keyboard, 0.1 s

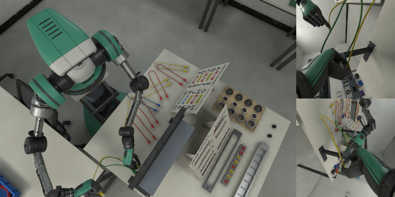R -253 1081 -107, 70 58 -42, 52 0 86, 3, tips 15 34 124, 16 58 126, 6 45 63, -10 43 56, -22 42 51. L -63 1116 23, 63 62 -47, 60 -1 80, 2, tips 16 -34 124, 16 -57 125, 6 -45 62, -10 -43 56, -22 -42 51. Base. Camera 1310, 0 93 36, 100 0 0

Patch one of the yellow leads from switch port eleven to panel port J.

R> x3 L> x2
